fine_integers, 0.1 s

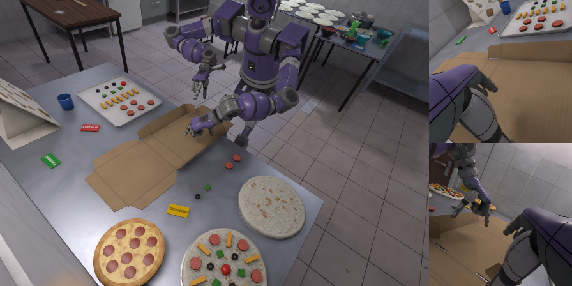R 464 -30 100, 41 29 -86, 86 18 47, 72, tips 15 -12 123, 15 105 124, 6 44 74, -10 40 66. L 630 113 63, -14 -10 -98, -69 72 2, 71, tips 15 12 123, 15 -106 124, 6 -43 74, -10 -40 66. Base. Camera 1192 542 759, -59 -36 -72, -62 77 12
46385,-2980,10031,17708,22895,7502,7196,1507,-1244,12290,1523,10547,12372,603,4356,7415,-995,4021,6628,63042,11287,6263,11160,-27550,620,7131,1462,1174,12306,1541,-10564,12373,605,-4348,7407,-995,-4005,6603,0,0,0

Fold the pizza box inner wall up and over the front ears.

45015,-2456,9180,17123,22697,8120,7189,1493,-1194,12344,1517,10502,12379,576,4360,7406,-995,4031,6624,63496,12343,6449,8547,-29067,-280,7133,1470,1201,12346,1547,-10563,12390,606,-4350,7416,-995,-4003,6532,-4,14,5
